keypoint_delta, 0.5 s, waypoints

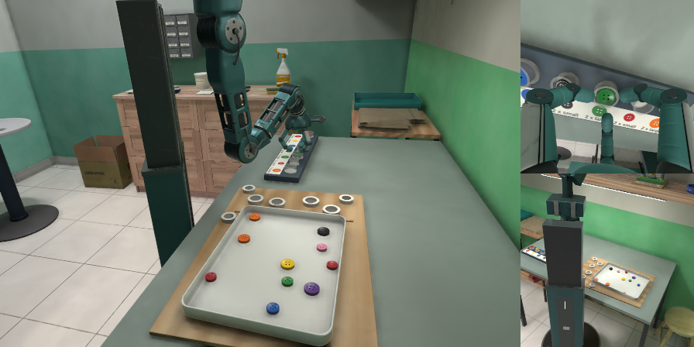R 128 452 1221, 0 100 0, -51 0 -86, 40, tips 0 -29 137, 24 14 138, -24 14 138. Base. Camera 509, -2 41 91, 100 4 0

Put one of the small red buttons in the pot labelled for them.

R520470409533500516467500488t500486514i514508515m486508515 B500500500
